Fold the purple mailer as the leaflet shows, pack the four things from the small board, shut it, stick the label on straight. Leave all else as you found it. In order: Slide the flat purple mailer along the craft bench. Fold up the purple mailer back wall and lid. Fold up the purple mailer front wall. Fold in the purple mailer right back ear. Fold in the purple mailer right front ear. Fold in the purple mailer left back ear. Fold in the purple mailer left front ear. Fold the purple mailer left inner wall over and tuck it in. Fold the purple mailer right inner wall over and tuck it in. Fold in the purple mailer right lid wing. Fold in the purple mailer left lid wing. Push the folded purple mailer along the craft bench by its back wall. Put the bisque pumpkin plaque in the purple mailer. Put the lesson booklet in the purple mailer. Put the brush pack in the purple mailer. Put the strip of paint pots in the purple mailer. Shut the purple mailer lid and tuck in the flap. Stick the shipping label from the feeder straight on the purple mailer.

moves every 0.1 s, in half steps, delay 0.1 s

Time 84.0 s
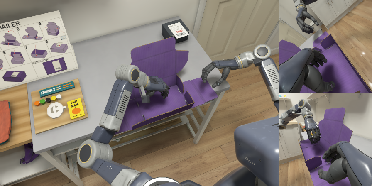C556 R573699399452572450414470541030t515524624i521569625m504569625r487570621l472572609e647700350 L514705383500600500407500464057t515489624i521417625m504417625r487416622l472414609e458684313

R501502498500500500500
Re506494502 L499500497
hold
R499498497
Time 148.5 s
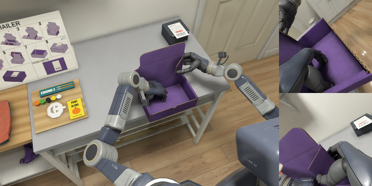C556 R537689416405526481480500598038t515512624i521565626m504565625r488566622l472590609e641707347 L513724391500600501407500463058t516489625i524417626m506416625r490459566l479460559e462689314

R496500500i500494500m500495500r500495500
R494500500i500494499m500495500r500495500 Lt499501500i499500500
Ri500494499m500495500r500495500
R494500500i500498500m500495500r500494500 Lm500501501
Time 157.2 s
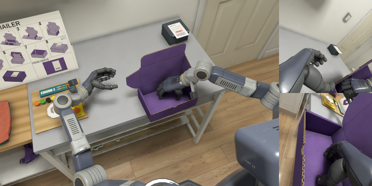C556 R531724396499600500401499515058t515510624i521583625m504583625r488584622l473585609e630684370 L468689399595526517518500402060t515489624i521413626m504414625r488414622l472412609e455696296

L545500543t500505500i500501500
L556502522500496500500
Ri500502500 L544504485498488499500
Rt497504501 L524504454497476501500e503554422
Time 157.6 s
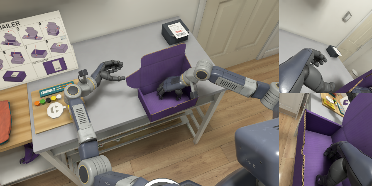C556 R531724396499600500401499515058t515510624i521583625m504583625r488584622l473585609e630684370 L477689408595526518519500402061t515491625i521415626m504415625r488414622l472412609e458695302

L517504445500468500500e508558407
L521502446500466500500
Rt497504500 L531502454500470500500
R506528500500500500500t499503500i500499500m500500501 L539500466502474501500t499505500
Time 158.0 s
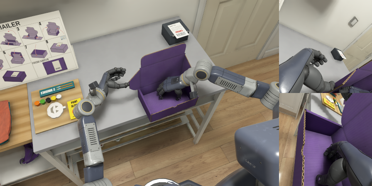C556 R531724396500600500401500515058t515510625i521584625m504583625r488584622l473585609e629684370 L481690400590526535537500407059t516489625i521415626m504415625r488414622l472412609e460707284

Rt500507499i500496500m500498500 L548498482500486500500
Rt500512499i500494500m500497500 L552498499500496500500t499507500
Rt500511499 L554500515500500500500t500507500
Rt500509500i500496500m500498500 L551500522500498500500t500507500e502500516
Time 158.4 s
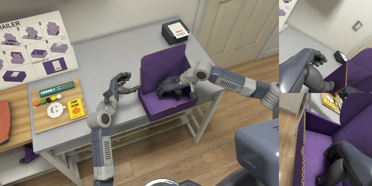C556 R531724396500600500401500515058t515509624i521583625m504583625r488584622l473585609e629684370 L490690394583526550552500414059t514489625i521415626m504415625r488414622l472412609e466714277

Rt500507500i500497500m500499500 L535502516
Rt500506500
Rt499504500i500498500 Lt502501500
Rm500500501 L501500503
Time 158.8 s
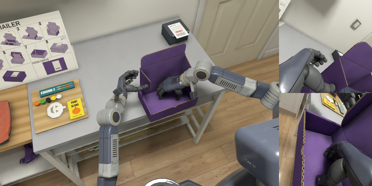C556 R531724396500600500401500515058t516509624i521583625m504582625r488584622l473585609e629684370 L496690397582526551552500415065t514495625i521415626m504415625r488414622l472412609e466714279

Rt499503500i500499500 L503500503t501498500i500503500m500504500r500504500l500504500
Rm500501500 L512500509t501496500m500505500r500505500l500505500
Rt499503500 L521500512500498500500t501495500i500504500m500505500r500505500l500504500
Rt499502500 L526500516t501495500i500504500m500505500r500505500l500504500
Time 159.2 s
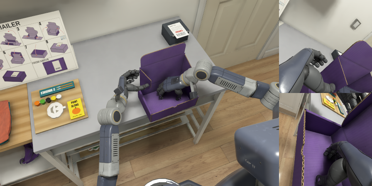C556 R531724396500600500401500515058t516509624i521583625m504582625r488584622l473585609e630684370 L498689398582526551552500415060t514493624i521417626m504419625r488418622l472417609e466714280

L526500516500498500500t501495500i500504500m500505500r500505500l500504500
L526500516t501495500i500505500m500505500r500505500l500504500
L525500514500498500500t501501500i500505500m500505500r500505500l500504500
L517500511i500506500m500505500r500505500l500504500
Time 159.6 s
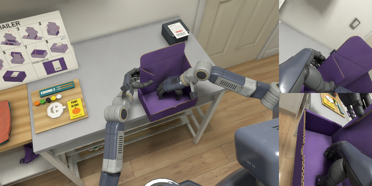C556 R531724396499600500401499515059t516509624i521583625m504582625r488584622l473585609e630684370 L503689401582526551553500415049t515487624i521423626m504425625r488424622l472421609e467714283

Li500506500m500505500r500505500l500504500
R504526500 L502500505i500506500m500505500r500505500l500504500
L502500505i500506500m500505500r500505500l500505500
L505500504i500507500m500505500r500505500l500505500
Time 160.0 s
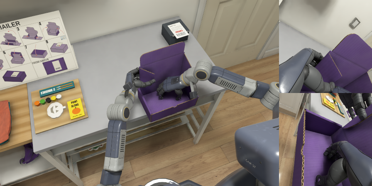C556 R531724396500600500401500515059t516509624i521583625m504582624r488584622l473585609e629684370 L505689402582526552553500415045t515490624i521430626m504431625r488430622l472426609e468714285

L503502503i500507500m500505500r500505500l500505500
L503502503i500507500m500505500r500505500l500505500
L503502503i500507500m500505500r500505500l500505500
L504500506t500499500i500507500m500505500r500505500l500506500
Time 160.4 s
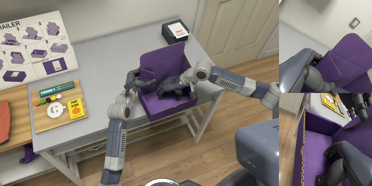C556 R531724396499600500401499515059t516509624i521583625m504582624r488584622l473585609e629684370 L505689403582526552553500415038t515491624i521439626m504437625r488436622l472433609e468713285

Lm500505500r500505500l500506500
L505500504i500501499m500505500r500505500l501506500
L505502504m500506500r500505500l501506500
Lm500506499r500503500l500506500
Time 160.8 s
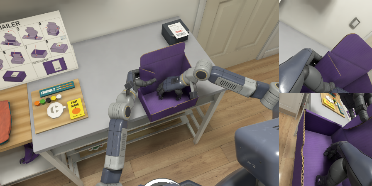C556 R531724396499600500401499515059t516509624i521583625m504582624r488584622l473585609e629684370 L506689404582526552554500416033t514491624i521443626m504443626r488442622l472440610e468713286

L505500504t501487500i500506499m500501499l500501500
Lt502478498i500510497m500501498r500502499l500502499
Lt502473496i500512496m500502498r500503499l501502499
Lt501483496m500503498l501503499
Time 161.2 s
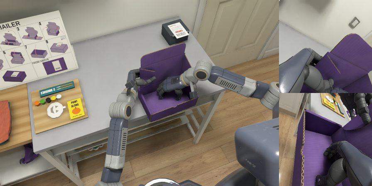C556 R531724396499600500401499515059t516509624i521583625m504582624r488584622l473585609e629684370 L506689404582526552553500415016t515478624i521448624m504446624r488445622l472443609e468713286

Lt500487497i499513496m500507498l501503499
Li498514496m501507499r500503499l501503499
Lt500490498
Lt501487497i498515494m501508499
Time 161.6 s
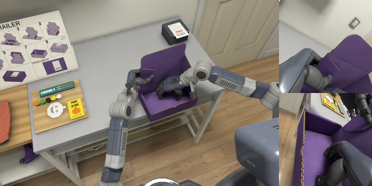C556 R531724396499600500401499515059t516509624i521583625m504582624r488584622l473585609e629684370 L506689404581526552554500416006t515471623i520451625m504449625r488447621l472445609e468713287

Lt501486497m500508498r500502499
Ll500502500
hold
Ll500502500
hold
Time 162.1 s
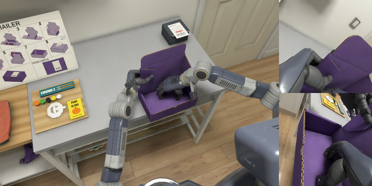C556 R531724396499600500401499515059t516508624i521583625m504582624r488584622l473585609e629684370 L506689405581526552554500416005t515472624i524453625m504451626r487448620l473447609e468713287

hold
Lm501507496l500503499
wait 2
L502500494t500492498i497507497m500504498l501501500
L501500492t500499500i500499500m499500500r500499500l500499500
L496502488t500501500i501499501m500498500r500498500l500498500
L489502483t500503500i501498501m500498500r500497500l499498500
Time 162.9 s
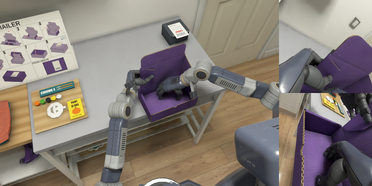C556 R531724396499600500401499515059t516508624i521583625m504582624r488584622l473585609e629684370 L505689404582526552554500416006t515473624i523453625m504451626r487448620l473447609e468713286

L481502482t500504500i500499500m500498499r500497500l499498500e492500482
L475500482t500507500i500492499m500490499r500492500l499490500
L472500478t500514500i499481498m500480498r500480500l500483499
L472502478t500523499i498467496m500465498r501477500l503473498
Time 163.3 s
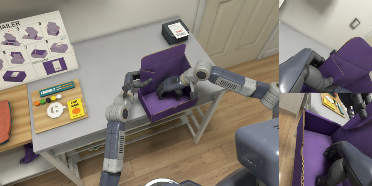C556 R531724396499600500401499515059t516509624i522583625m504583624r488584622l473585609e629684370 L503689401582526552554501416019t515479624i525445626m504444626r487442621l472440610e467714283

L472502483t500526498i496469497m501480499r500478500l500477500
L474500485t500517499i496484500m500489500l501487500
L472500483t500502500i498498502m500499500l500497500
R506524500 L469500481t501495501
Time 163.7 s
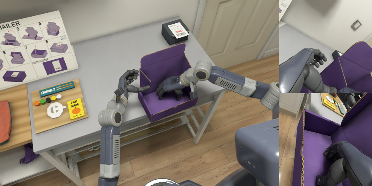C556 R530724396499600500401499515059t515509624i522583625m504582624r488584622l473585609e629684370 L496689396581526552554500416077t515506623i522412623m504416625r487416621l472412609e467714279

R506508500 L457502477t500492501
R506494500 L446500473499502502500t500493500e488494476
R496488499 L453496473499508519500t499493500e472480483
R487484495t500500501i499500500 L468492472499516536500t500493500e460468493
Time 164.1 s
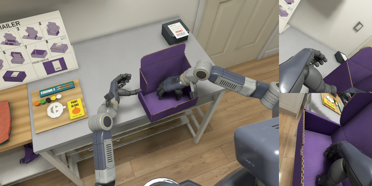C556 R531724396500600500401500515057t515510624i521583625m504583625r488584622l473585609e630684370 L487690392582526552553500415069t515499624i521414625m504415625r487414621l473412609e466715274

R485488505i500501500 L477490472499518542500e458462499
R489496523 L476490473499520542500t500497500e459460501
R484500545 L475492475499520542500e461460502
R478500562t500500499 L477494476499520542500e463460501
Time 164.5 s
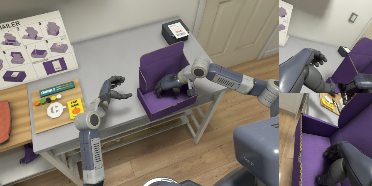C556 R528722398500600500401500515058t515510625i521583625m504583625r488584622l473586609e626682372 L480689386576550541540513409062t515492624i521415625m504415625r487414621l473412609e457707273

R474498572 L478496474499520542500e468460500
R474498572 L478496474499518542500e470462499
R475498570 L477500476500518543500e473464498
R477500564 L479502477500520543500
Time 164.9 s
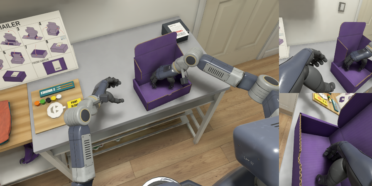C556 R522722413500600500401500515057t515511624i521583625m504583625r488584622l473586609e616679375 L474689380562573530521522405062t515492624i521415625m504415625r487414621l473412609e450698272

R487500538 L479504477499520542500
R498500512 L480506479497518540500
L489502485499512525500
hold
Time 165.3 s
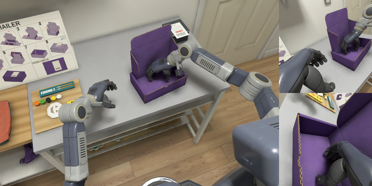C556 R519722422500600500401500515058t515510624i521583625m504583625r488584622l473586609e608676376 L468691375539589522499525403062t515492624i521415625m504415625r487414621l473412609e446692272

hold
L502500501
hold
hold
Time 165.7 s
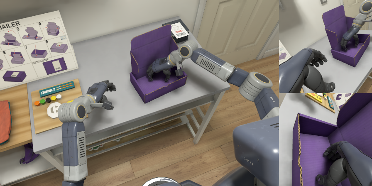C556 R519722422500600500401500515058t515510624i521583625m504583625r488584622l473586609e608676376 L467691374536591521496524403062t515492624i521415625m504415625r487414621l473412609e445691272

R503498497 L503498497
R506498496
L503498497
hold
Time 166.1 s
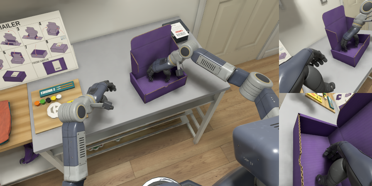C556 R519722422500600500401500515058t515510624i521583625m504583625r488584622l473586609e608676376 L467691374537591521496524403062t515492624i521415625m504415625r487414621l473412609e445691271

hold
R512468481 L481504493495486502500t500503500i500497500m500497500r500497500l499497500
R520436465e536476506 L461508485492472503500t500512500i500489500m500489500r500489500l499490497
R520416471e529462509 L454506480490466505500t500519499i500481499m500481500r500481500l499486494
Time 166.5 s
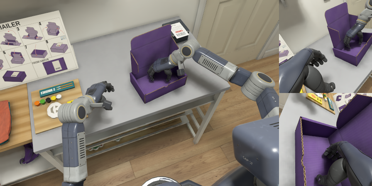C556 R521718420500600500401500515058t515510624i521583625m504583625r488584622l473586609e610676376 L464692374534591521503522402065t515493624i521413626m504413625r487412621l472410609e445691271

R517414483 L452506481490466505500t500517499i500484499m500483500l500489495
R534428485 L451510483490466505500r500491500l500492496
R559448482 L453510484490466505500r500496500e492484486
R579466486 L455508484490468505500e490480487
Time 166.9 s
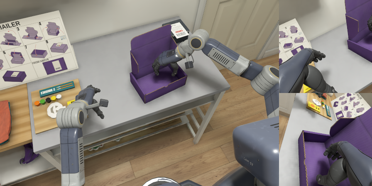C556 R527701415500600500401500515058t515510624i521583625m504583625r488584622l473586609e617669377 L453694370526594522527515405096t515512623i521396625m504394625r487394621l472396603e444689266

R589480492499502502500 L455506483490468505500
R589490509500502504500e566512479 L453508484488466504500
R585494525502504507500e558512478 L453508484488466504500
R583496535501504509500e550516477 L451510483490468505500
